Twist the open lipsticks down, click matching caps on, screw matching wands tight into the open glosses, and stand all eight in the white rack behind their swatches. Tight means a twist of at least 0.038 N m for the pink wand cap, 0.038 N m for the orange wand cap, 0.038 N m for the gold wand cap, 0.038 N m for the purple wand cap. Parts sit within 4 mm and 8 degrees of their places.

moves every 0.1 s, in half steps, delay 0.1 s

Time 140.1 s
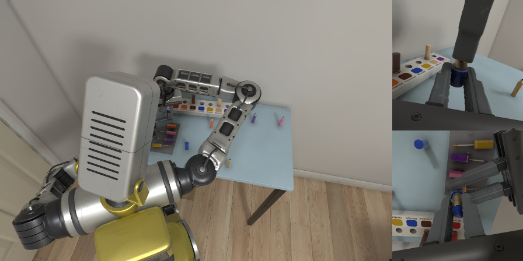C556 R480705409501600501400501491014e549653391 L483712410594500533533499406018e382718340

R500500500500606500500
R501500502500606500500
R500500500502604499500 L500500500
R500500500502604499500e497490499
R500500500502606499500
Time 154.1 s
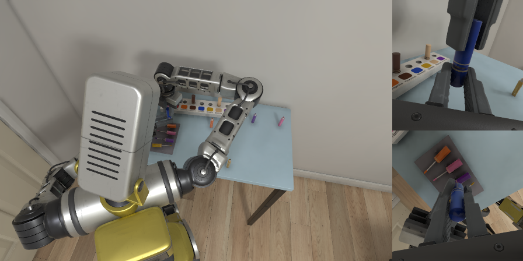C556 R480703410500600500585500448018e549647389 L483712410594501533533500406018e382718340

R500502500
R500514500
R500528500
R500536500
R502540499
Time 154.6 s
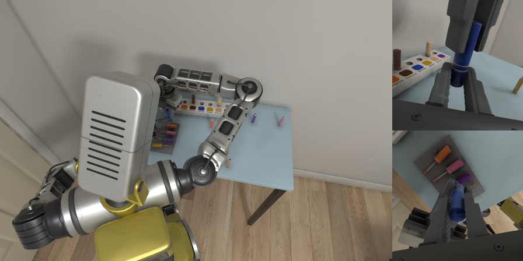C556 R480705410500600500585500448018e549648389 L483714410594502533533500406018e382718340

R504540499499500498500
R504538499
hold
R504526499
R504510499
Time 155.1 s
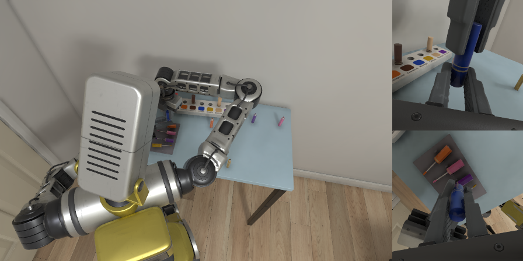C556 R480708410499600500585501448018e549649390 L482716411594504533533499406018e381718339

R504492499
R504484499e499486496
R502486499
R500490500
R500494500
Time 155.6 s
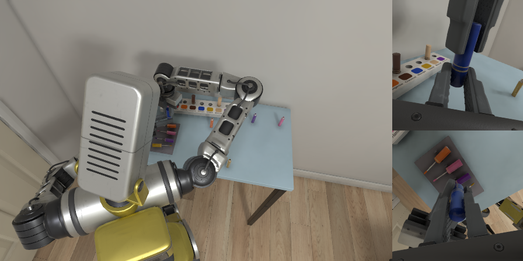C556 R480703410501600500585499448018e549647389 L483711410594500533533500406018e382717340

hold
hold
L497508499500500500522
hold
L498504501
hold
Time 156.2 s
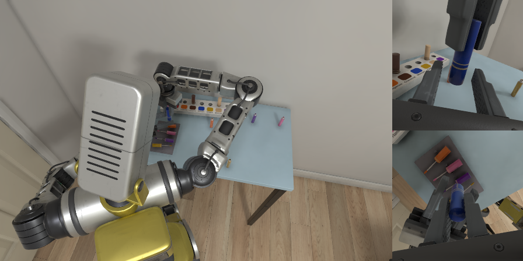C556 R480702410501600500585499448018e549646389 L483711410594500533533500406040e382718340

R500490500
R500470500
R511464515500510500500
R533474542500528500500
R555498568500540500500
